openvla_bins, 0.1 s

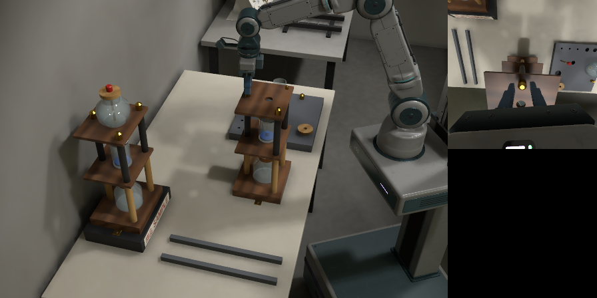R 76 -196 1737, 2 77 64, 14 -64 76, 32. Base. Camera 1325, -2 -77 -64

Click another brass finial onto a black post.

128 127 127 128 128 128 74 128 128 128
